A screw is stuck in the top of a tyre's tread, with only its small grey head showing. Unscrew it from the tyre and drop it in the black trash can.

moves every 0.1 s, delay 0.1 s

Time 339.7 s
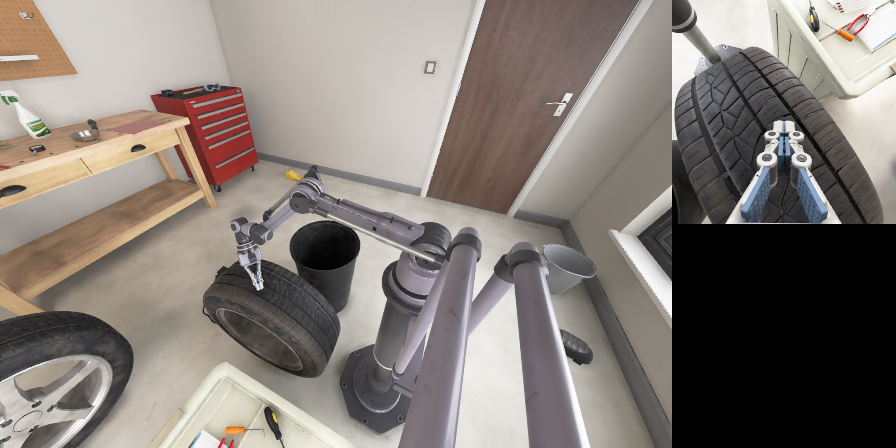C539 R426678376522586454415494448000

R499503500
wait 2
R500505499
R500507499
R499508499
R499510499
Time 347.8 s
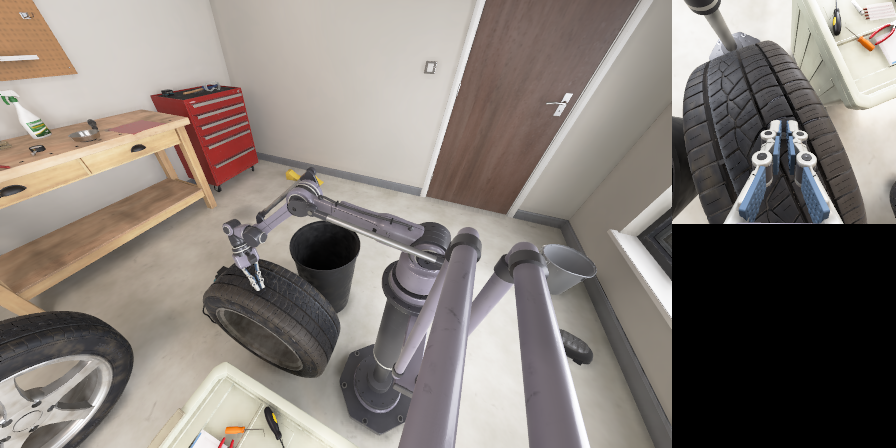C539 R426677375529588462426496433006

R500501501497513499500
R500500500498508499500
R500500500499503500500
hold
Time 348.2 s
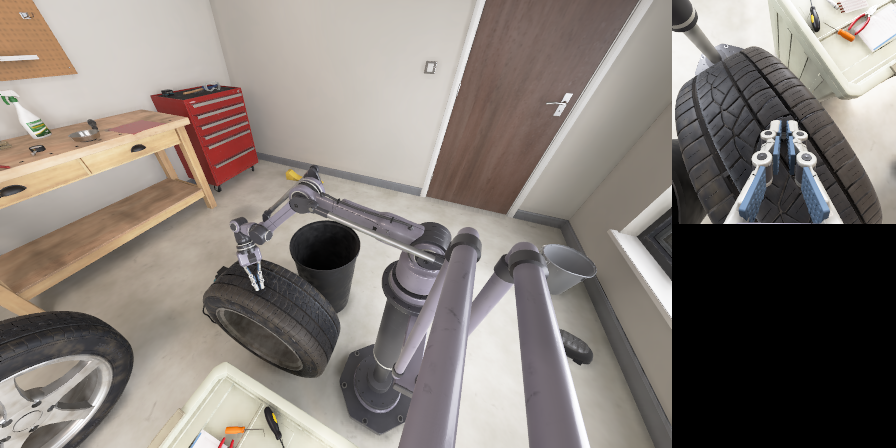C539 R425677376522586454415494448006

hold
hold
R500501501
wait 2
R500502500
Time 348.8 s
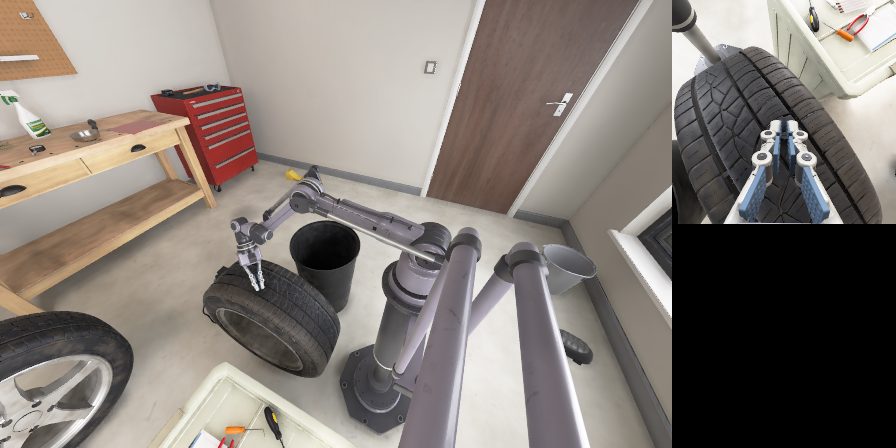C539 R425678376522586454415494448006

R499503500
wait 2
R500505500
R499506499
R499508499
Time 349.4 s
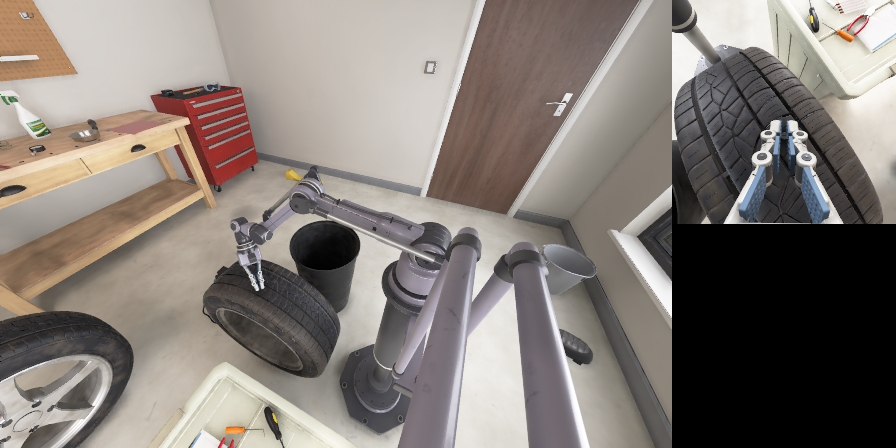C539 R425678376522586453415494448006

R499510499
R499511499
hold
R499512499
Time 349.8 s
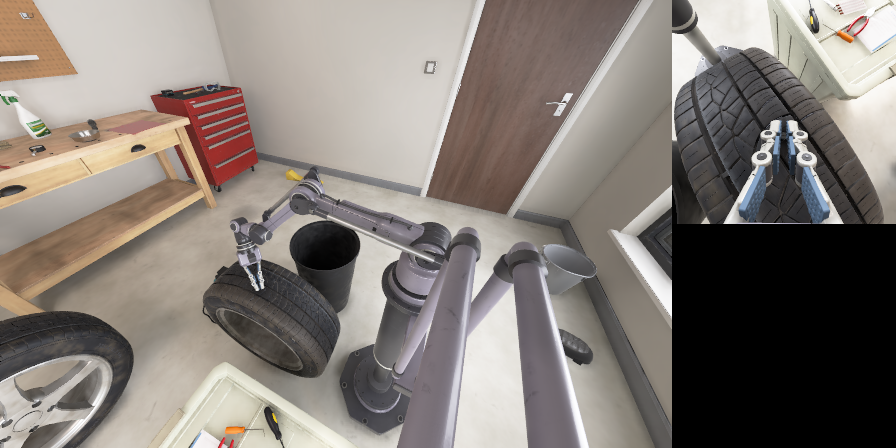C539 R425678376523585453415494448006

hold
hold
R500512499502498501500
R500511499502496501500
R500511499502496501500
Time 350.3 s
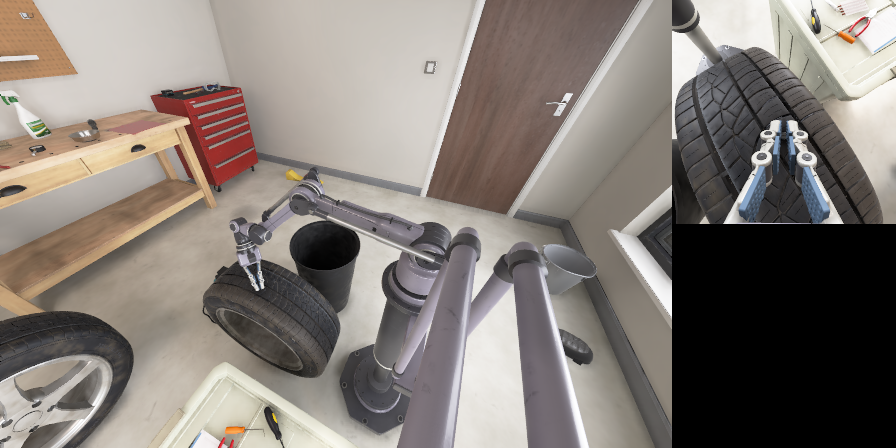C539 R425678376524585454416494446006

R500511499502496501500
hold
R500511499502499501500
hold
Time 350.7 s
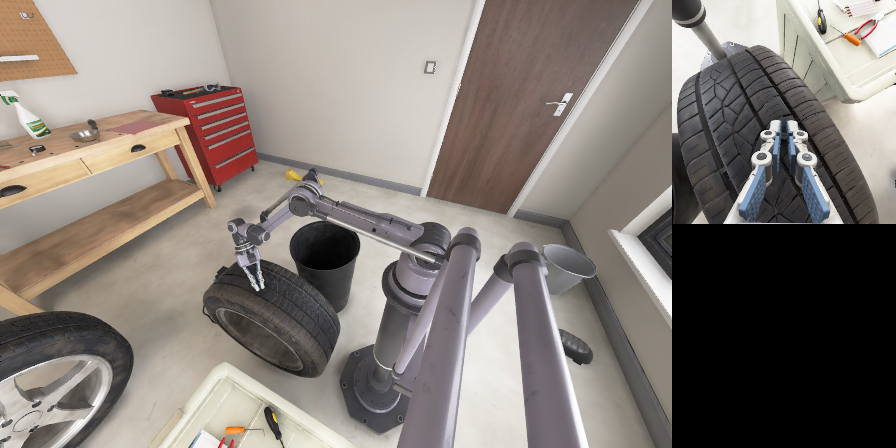C539 R425678376526586456418495443006

hold
R500511499501498501500
R500511499502496501500
R500511499503496501500
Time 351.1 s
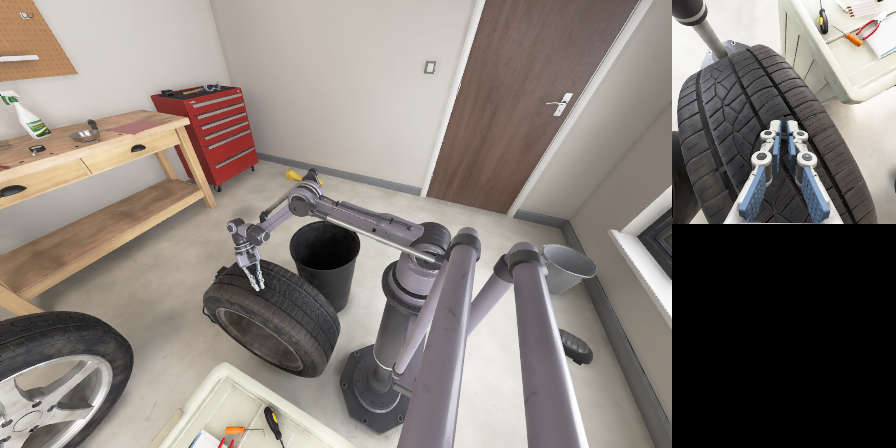C539 R425678376526586457420495441006

R500511499502496502500
hold
R500511499502499501500
hold
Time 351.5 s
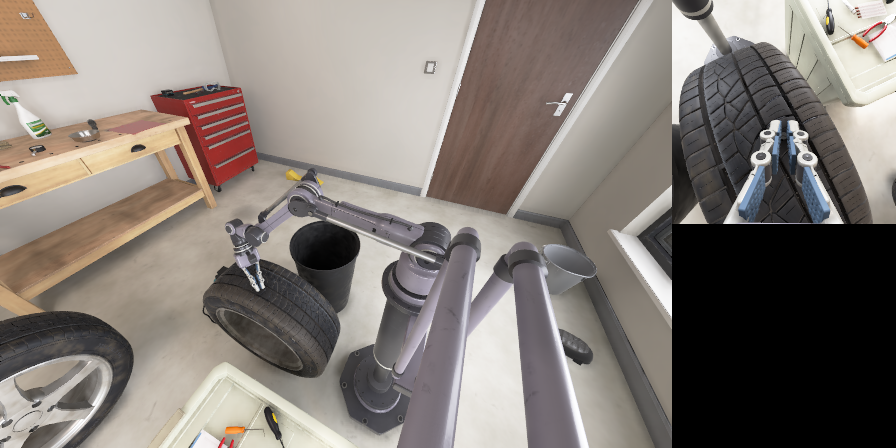C539 R425678376527587459422495437007

hold
R499508499500500501506
R499505499
R499502499
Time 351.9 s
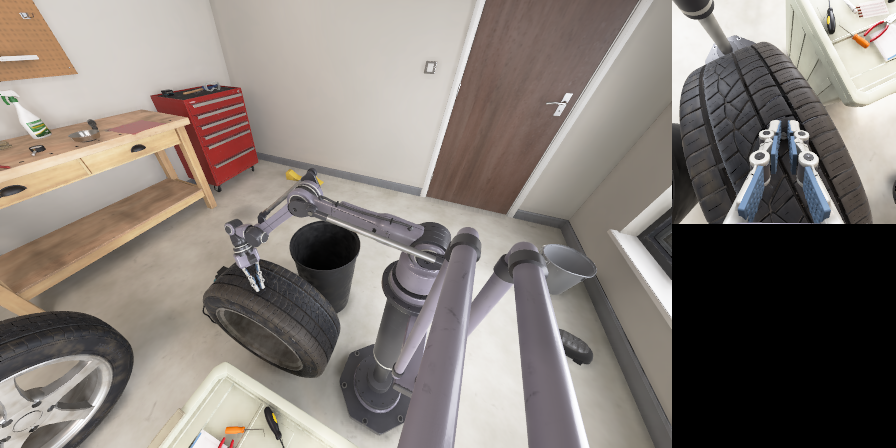C539 R425678376528587460422495437009

R500500499501501501500
R500499500500506500500
R499498500500512499500
R499498500500515499500
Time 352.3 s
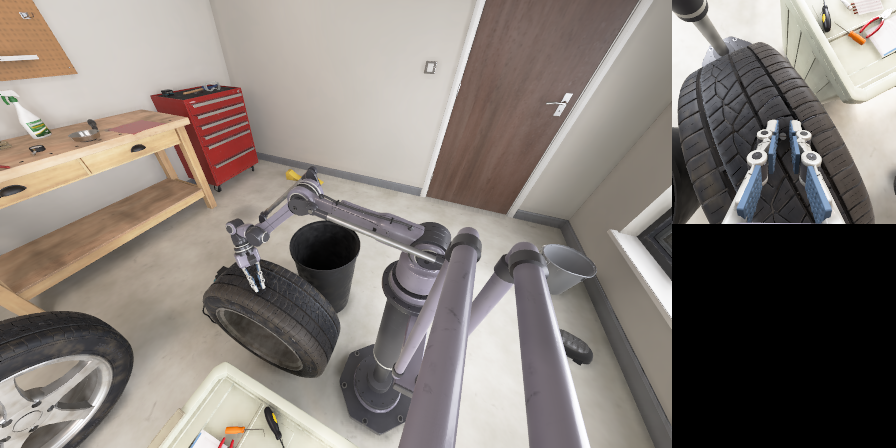C539 R425678375525587458418496442014

R500499500499515499497
R500500501499515499500
R500500501499515499500
R499500501498515499500
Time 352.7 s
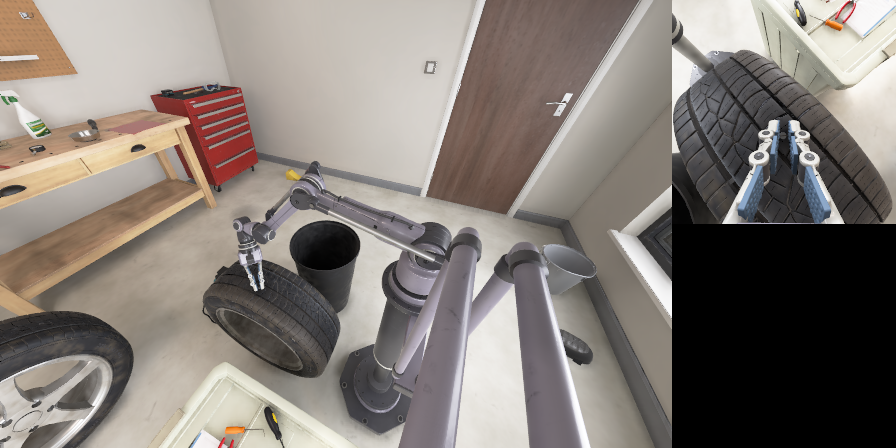C539 R425677375516587453407497463011

R499500501498515499500
R500500501499515498500
R500500500499515498500
R500500500498515499500
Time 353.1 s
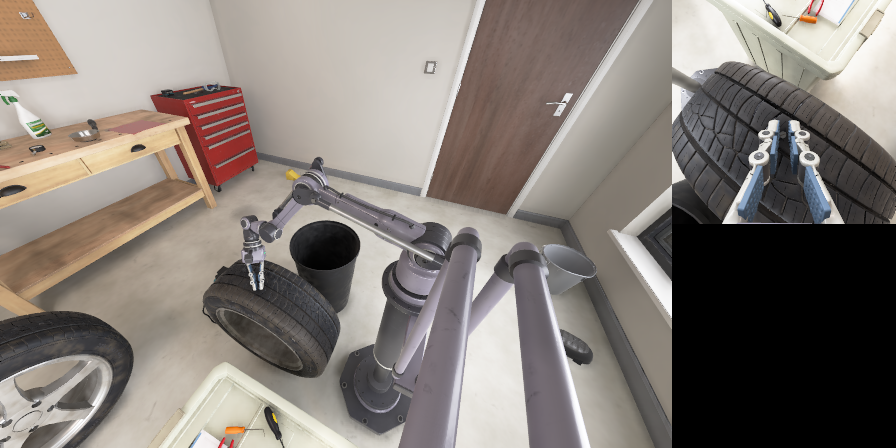C539 R425677376507585448401499485010

R500500501498515499500
R500500502498515499500
R500501501498514499500
R500501500499508499500
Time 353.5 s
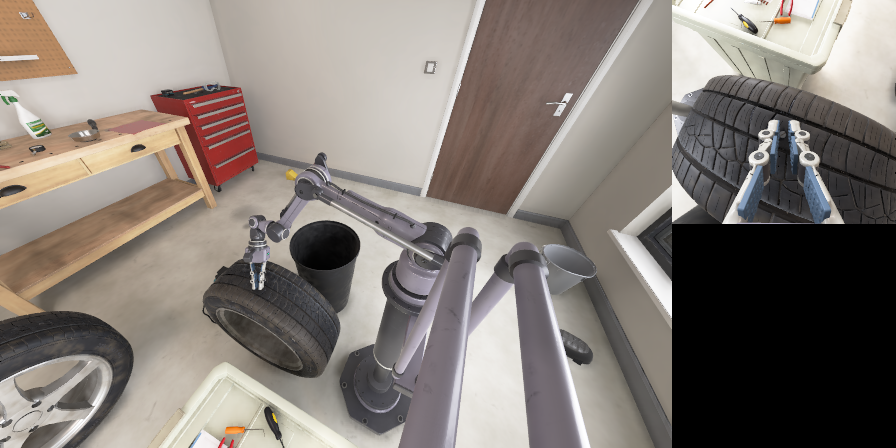C539 R425677376496584445400500508011

R500502500
hold
R500502500
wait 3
R500502501
hold
hold
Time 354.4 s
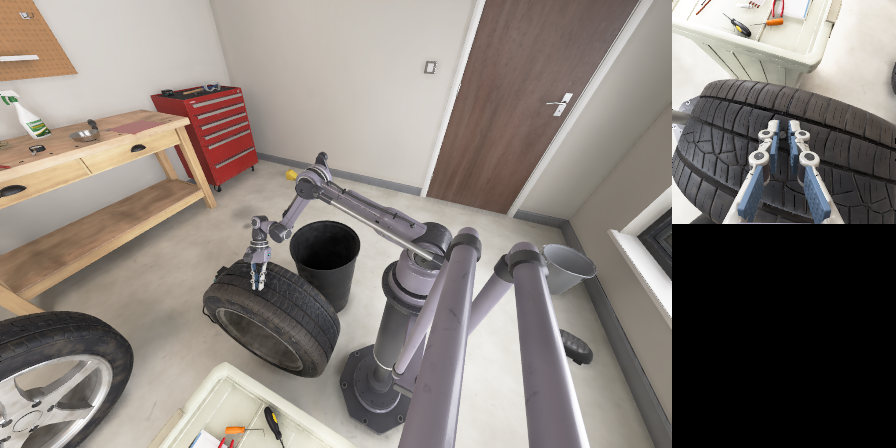C539 R425678376494583445401501513010

hold
hold
R501501501
hold
hold
R500501500
hold
R500502500
hold
R500503500
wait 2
R500501500
R500499500
R501499500
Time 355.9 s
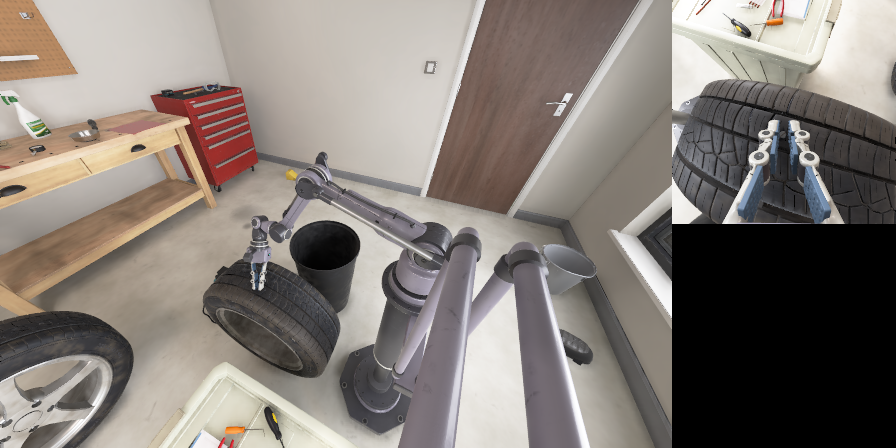C539 R425678376494583445401501513010

hold
hold
R500501500
hold
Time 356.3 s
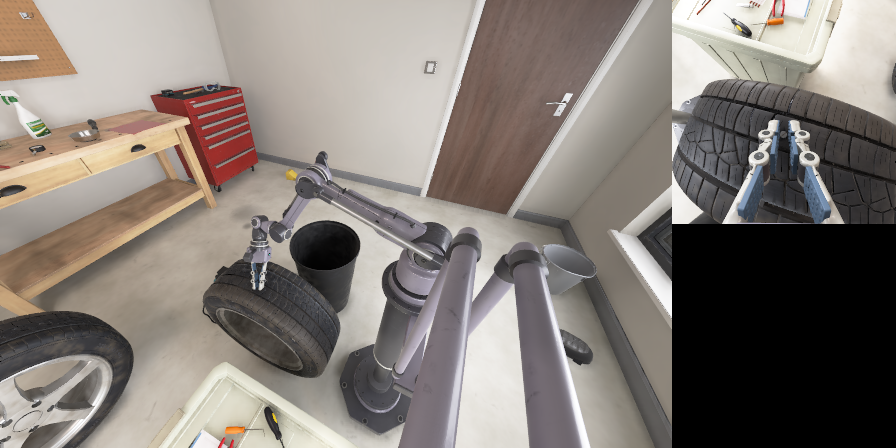C539 R425678376494583445401501513010

R499501500
R499502500
hold
R500503500
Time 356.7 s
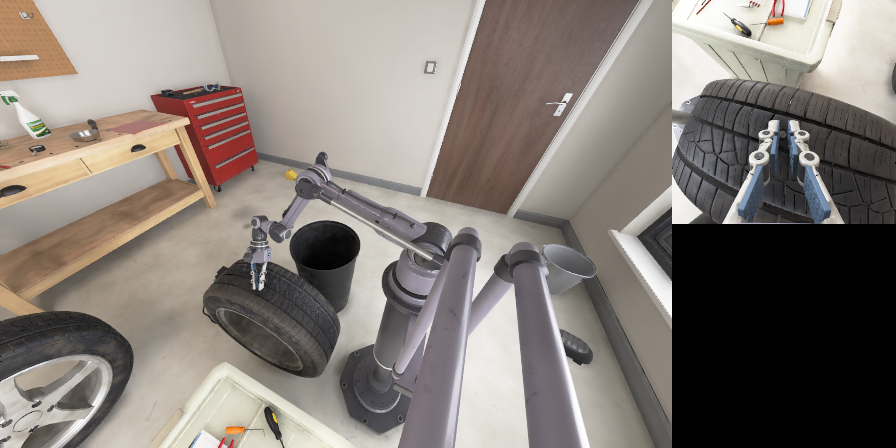C539 R425678376494583445401501513010

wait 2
R500501500
R501499500
hold
R501499501
R500500501
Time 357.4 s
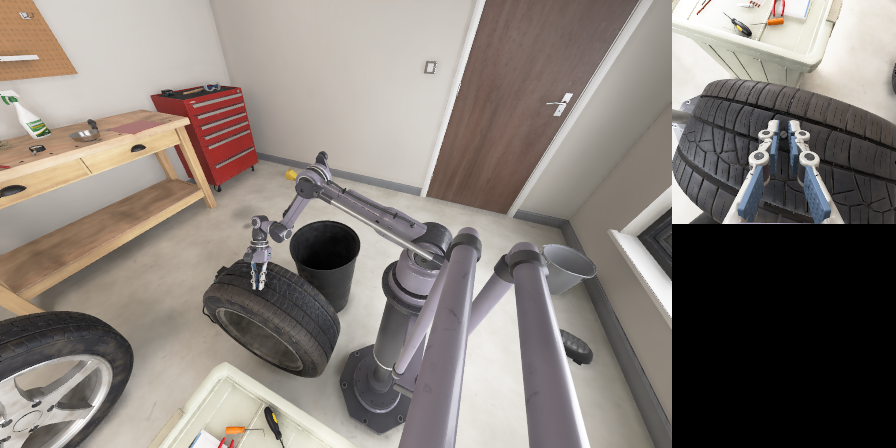C539 R425678376494583445401501513010

R500501500
R500502500
hold
R500502500
R499503500
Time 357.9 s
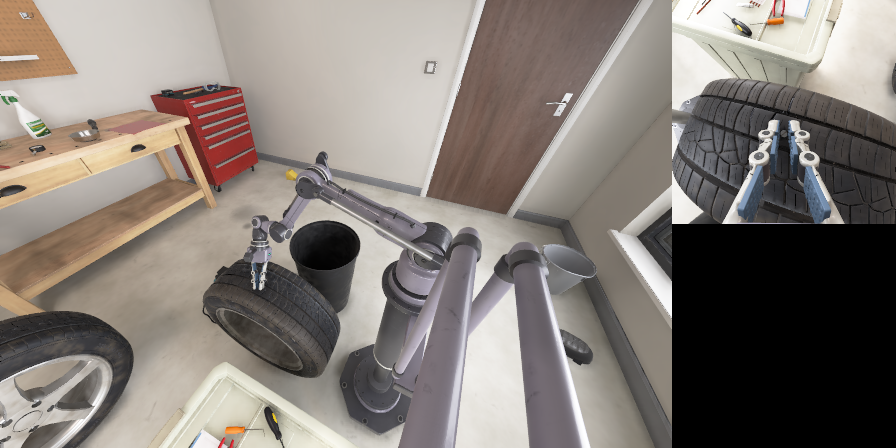C539 R425678377494583445401501513010

hold
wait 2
R500504499
R499506499
R499508498
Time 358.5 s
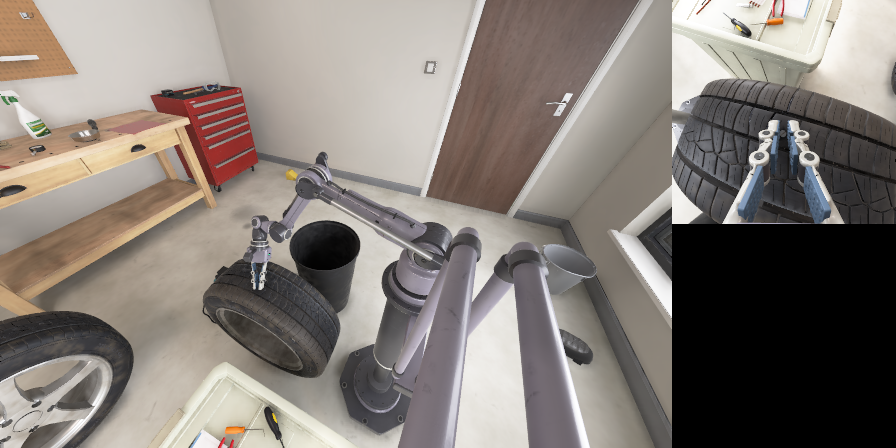C539 R425678377494583445401501513010

R499510498
hold
R499510498501500500489
hold
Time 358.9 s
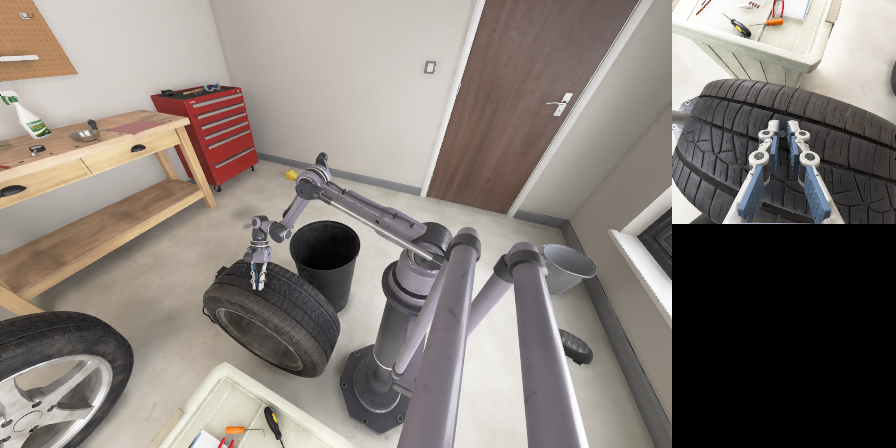C539 R425678377493583444401501513010

hold
hold
hold
hold
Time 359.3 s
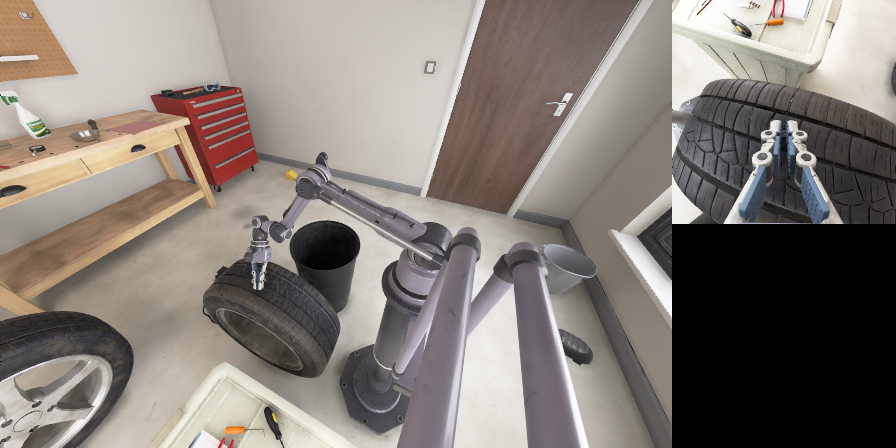C539 R425678377494583444401501513005

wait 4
R498511498501498500500
R498511497501496500500
R498511497502496500500
R498511497502496500500
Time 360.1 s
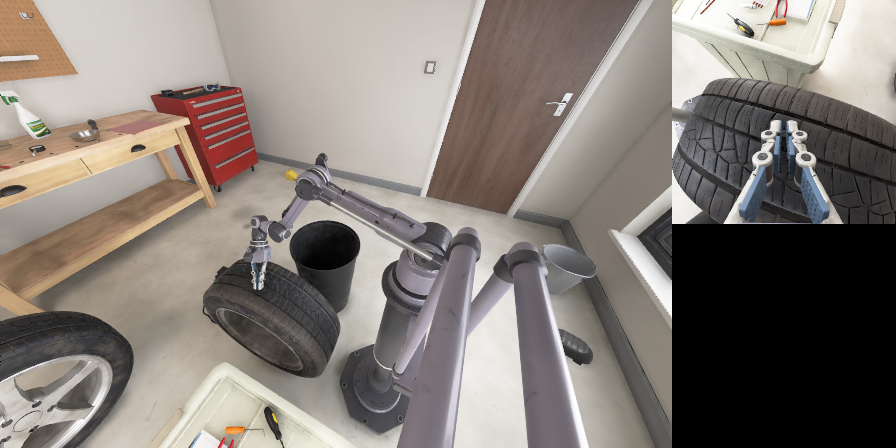C539 R425678377496583444400501510005

R498511497501495500500
R498511497501495501500
hold
hold
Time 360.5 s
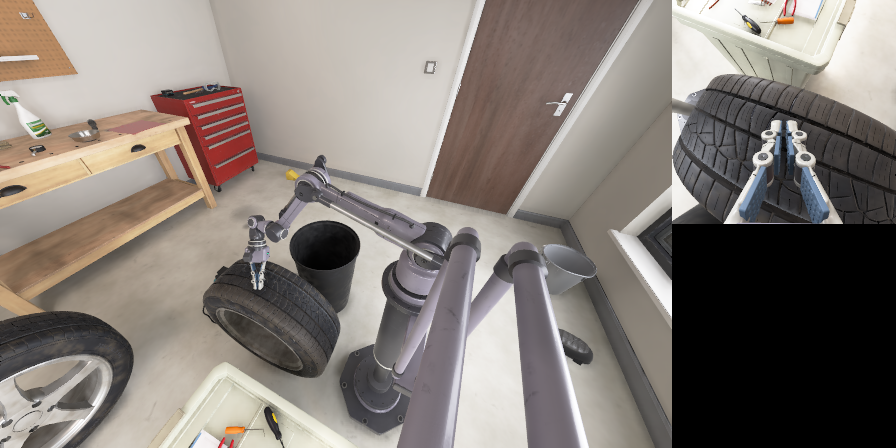C539 R425678377500583445400502503004

hold
hold
R499507497
R499504499501499500510
R499502500500500500507
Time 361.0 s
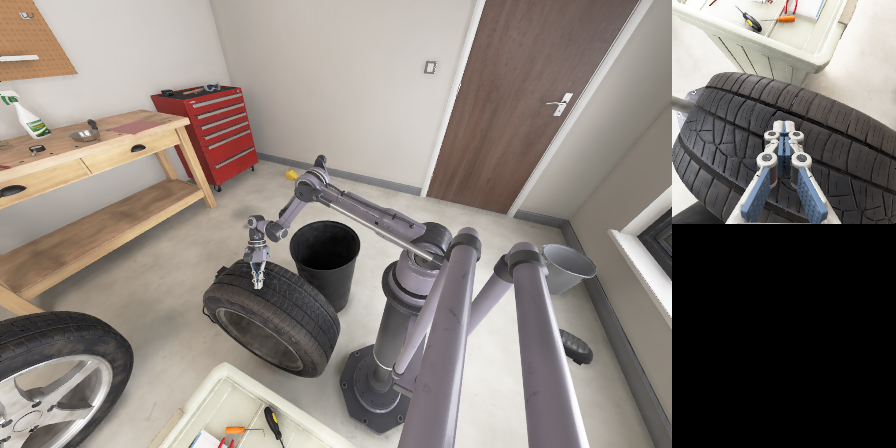C539 R425678377500584445400501503000

R500500499500500500506
R500499498500503501500
R500498497500506501500
R501498498499507500500
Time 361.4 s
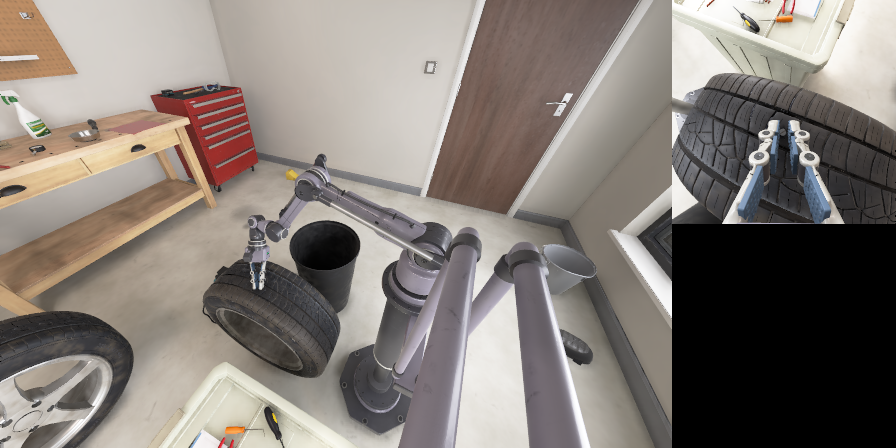C539 R425678377497584446400501506010

R501500498499506500500
hold
R500500500500501500500
hold
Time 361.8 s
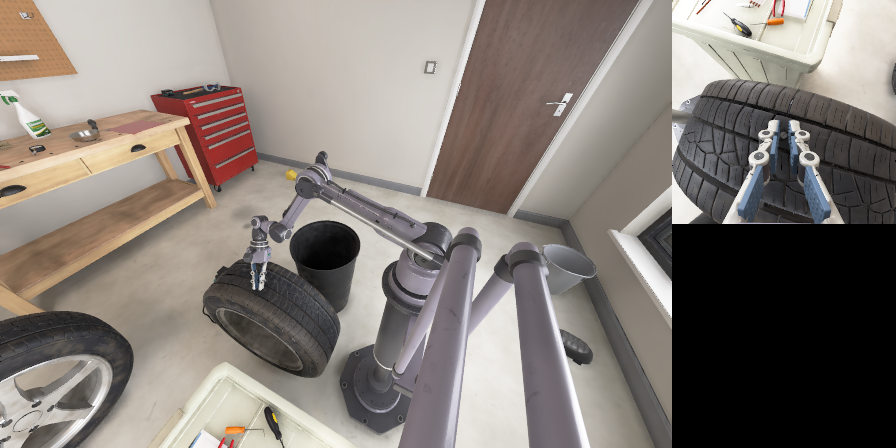C539 R425677376494583445401501513010

hold
R500501500
R500502501
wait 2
R500502500
hold
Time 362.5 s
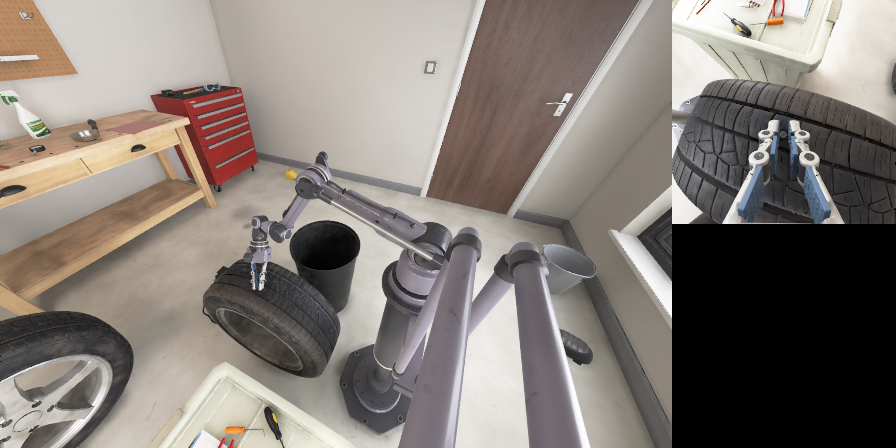C539 R425678376494583445401501513010

R500503500
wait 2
R499505500
R499507499
R499509499
R499510498
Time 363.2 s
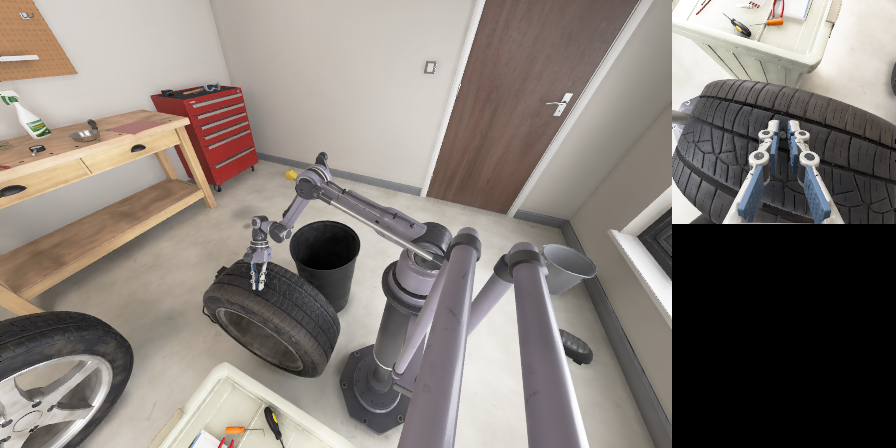C539 R425678376494583445401501513010

hold
R499510498501500500489
hold
hold
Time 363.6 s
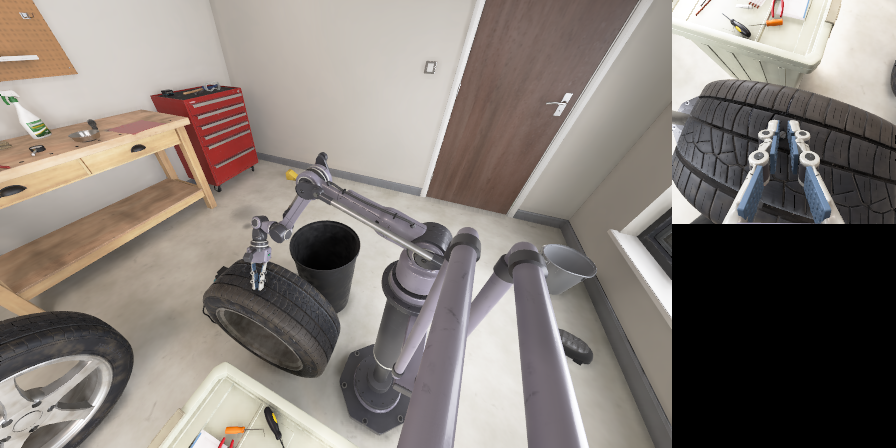C539 R425678376493583444401500513011

hold
hold
hold
hold
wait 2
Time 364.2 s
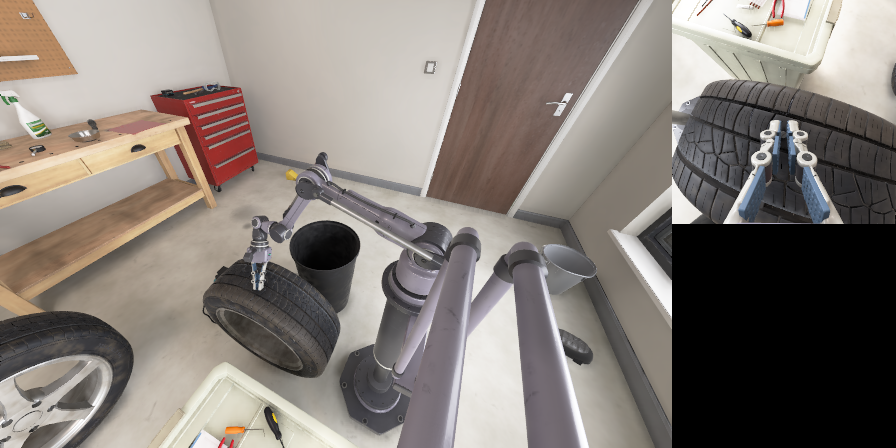C539 R425678376494583444401501513007

hold
R498511498501498500500
R498511498502496500500
R498511498502496500500
R498511498502496500500
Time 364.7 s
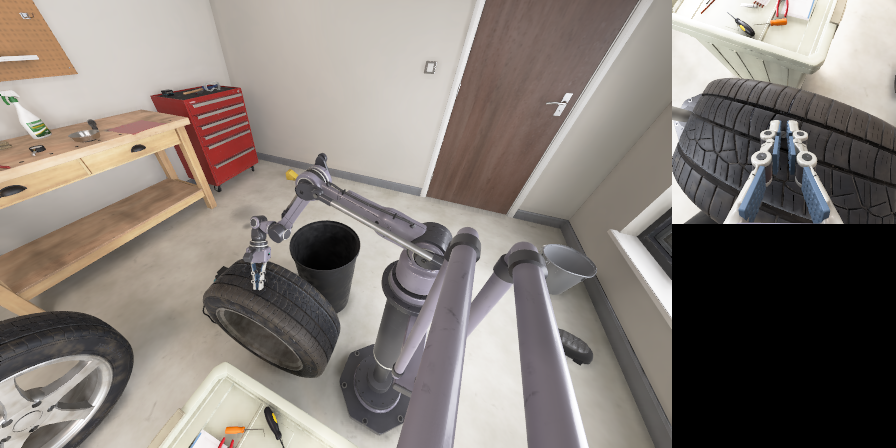C539 R425678376496583445400501509006

R498511498502495500500
R498511498501495500500
hold
hold
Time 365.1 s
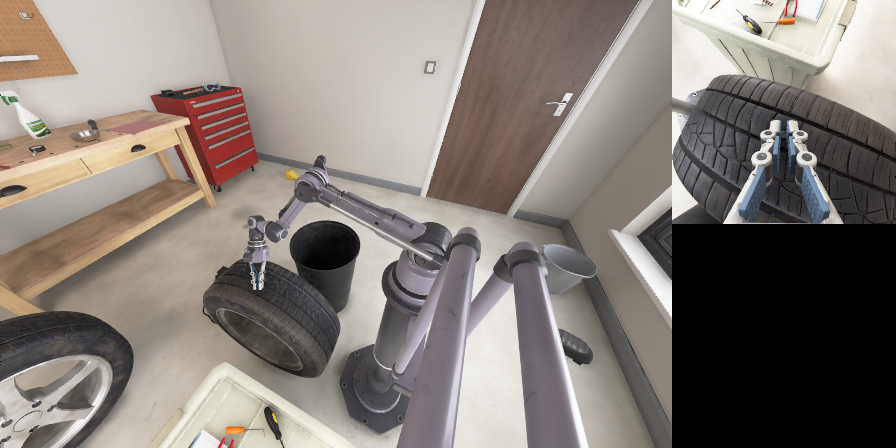C539 R425678376500583444400502503006

R498511498502498501500
R498511498502496501500
R498511498502495500500
R498511498502495500500
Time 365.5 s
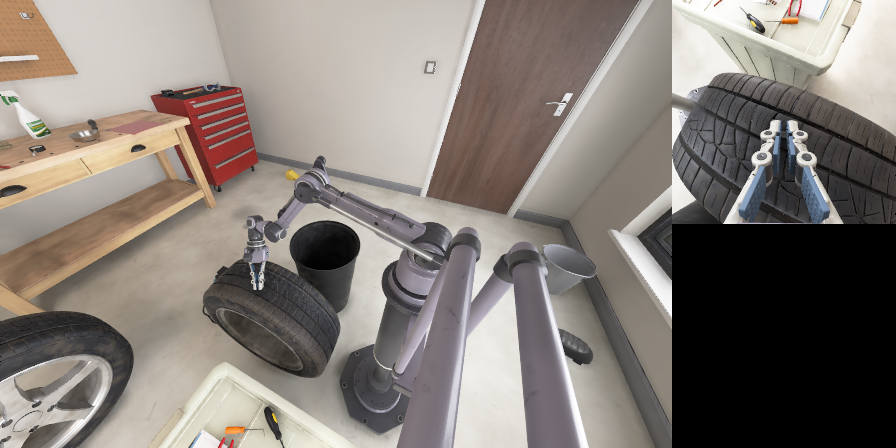C539 R425678376502583445400502499006

R498511498502495501500
R499511498502495501500
hold
hold
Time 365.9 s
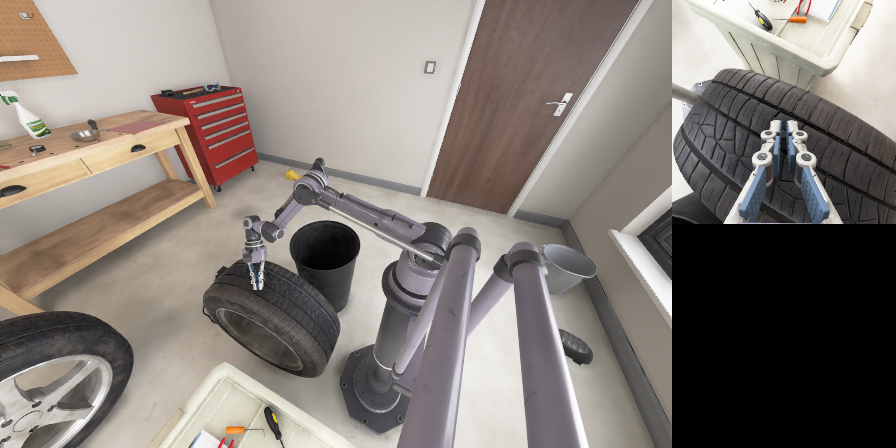C539 R425678376506584446400502493005

R499511498501498500500
R499511498501496500500
R499511498501495501500
R499511498502495501500
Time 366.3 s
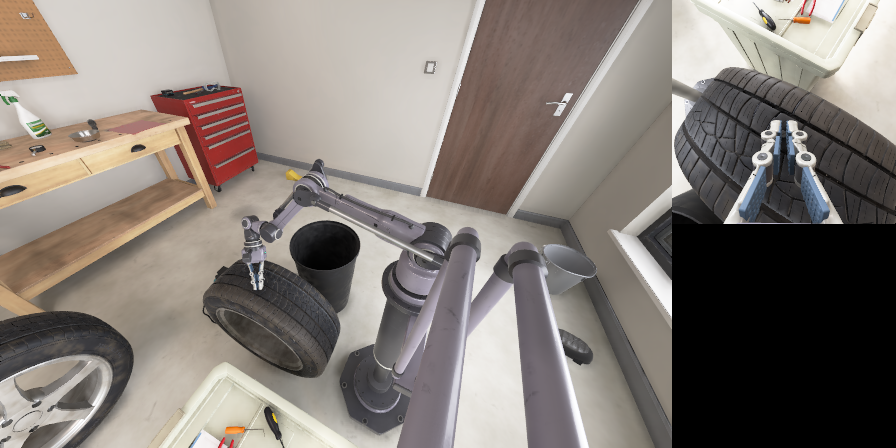C539 R425678376508584446401502489005

R499511498502495500500
R499511498502495500500
R501512499502497500500
hold
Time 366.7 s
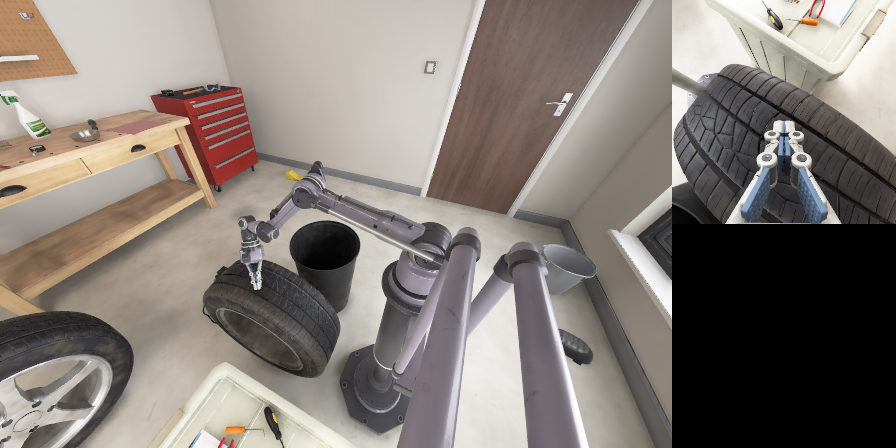C539 R424677376511584447402502482000

hold
R500508499
R499505499502500500510
R499502500501500500507
R500500500501501501510
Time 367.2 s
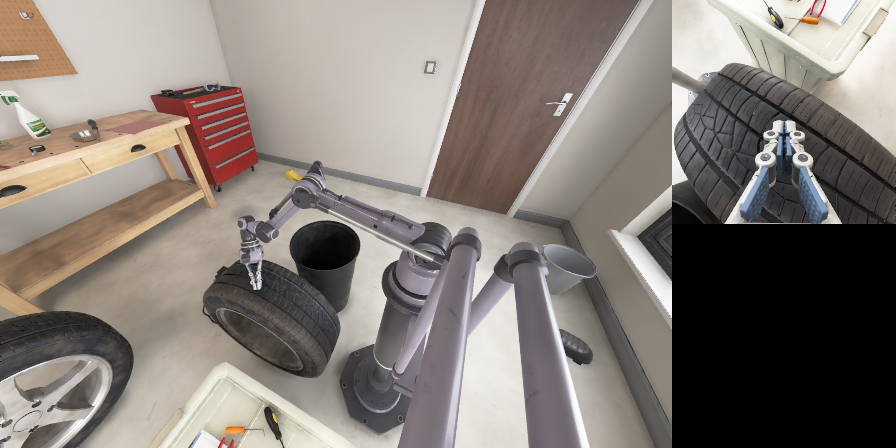C539 R424677376512585448402502482000

R501499500500506501500
R502499500499512500500
R502499501498516500500
R502500500498515501500
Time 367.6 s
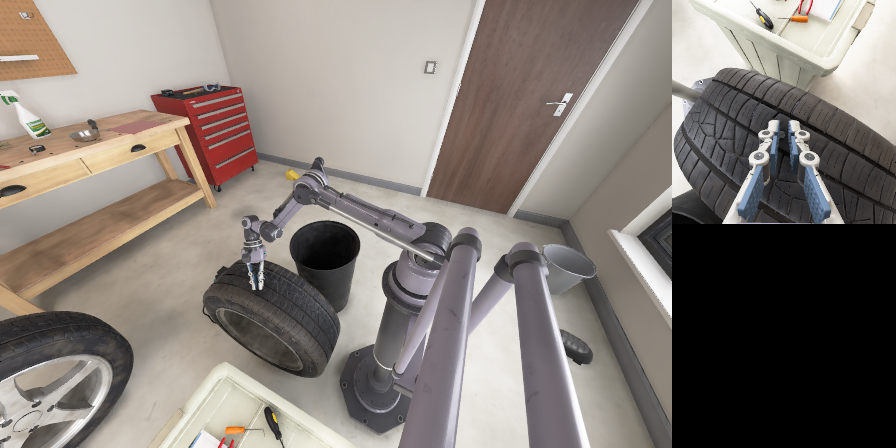C539 R425677376505584447400502495010

R501501500499509501500
R500500500
hold
hold
hold
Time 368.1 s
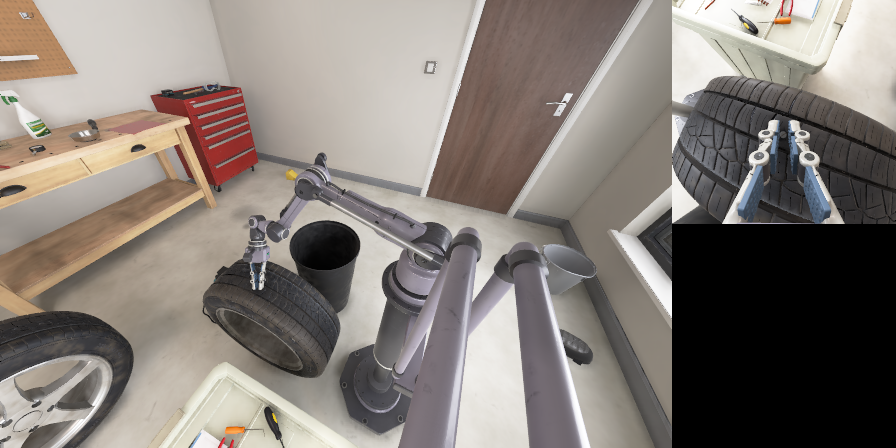C539 R425677376498584445400501506010

R502499499500500503504
R503499499501500506500
R503500499501500507500
R504501499500500506500
R503501500500500504500
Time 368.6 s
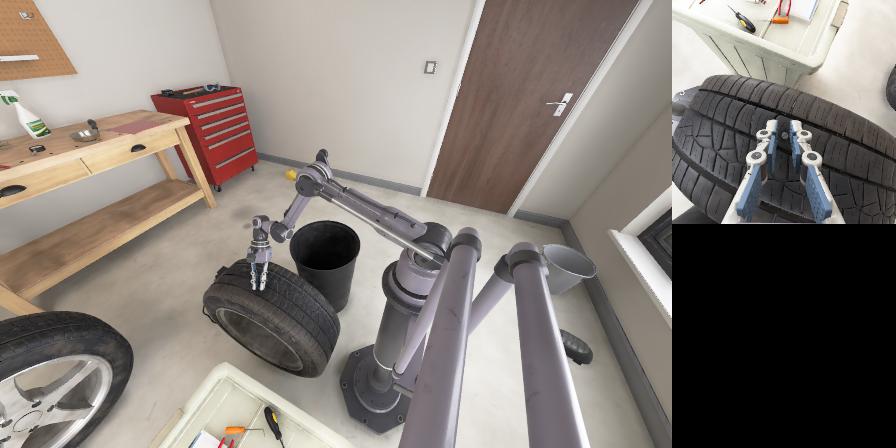C539 R426677376493584446400495506014

hold
hold
R499500500
hold
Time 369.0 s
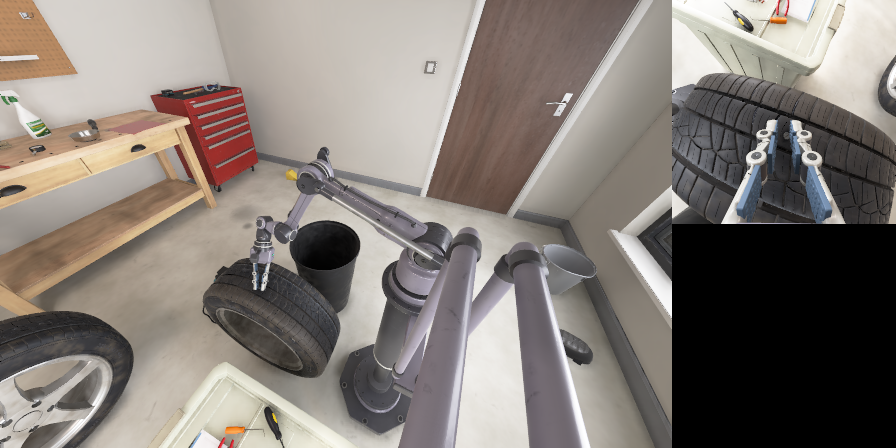C539 R427677376489583446401490506014

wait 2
R500501501
R500502501
R500502500
R500502500
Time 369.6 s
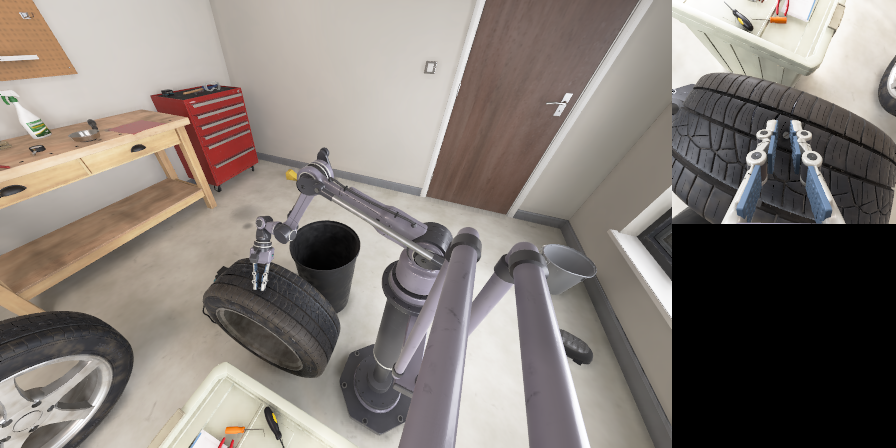C539 R426678376489583446401490506015

hold
hold
hold
R501499500
R500498499
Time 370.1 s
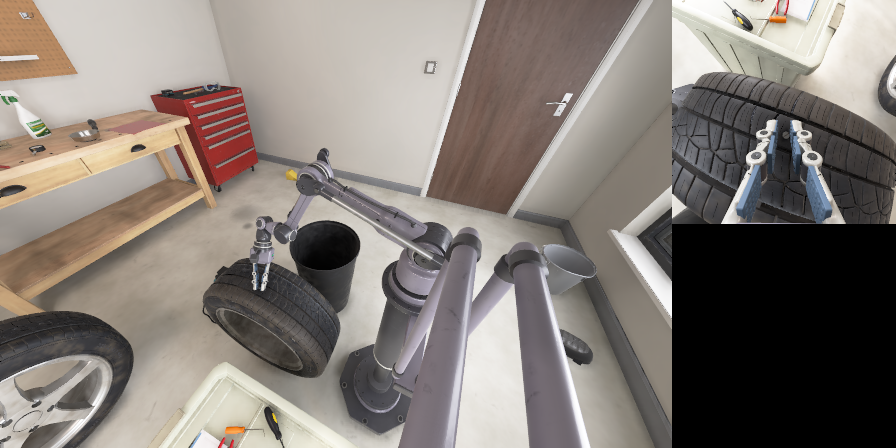C539 R426678376488583446401490506015

R500498499
R500499500
hold
R500501500
R500502500
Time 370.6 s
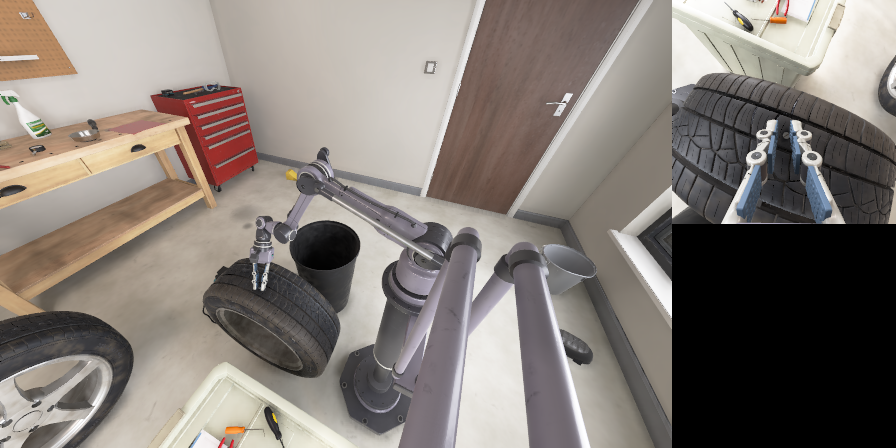C539 R426677376489583446401490506014

R500503500
hold
R500501500
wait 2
R500499500
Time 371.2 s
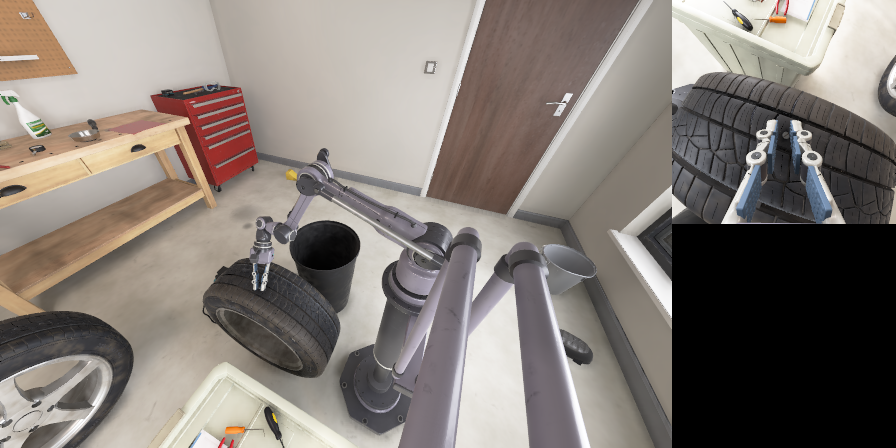C539 R426678376488583446401490506015

R500498500
hold
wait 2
R500501500
R500502500
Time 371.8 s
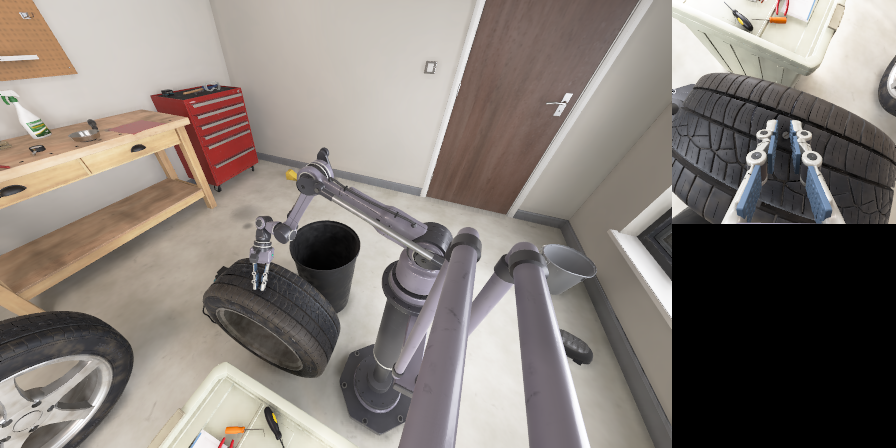C539 R426678376489583446401490506014

R500502500
hold
R500501500
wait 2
R500499500
R499498499500500499494
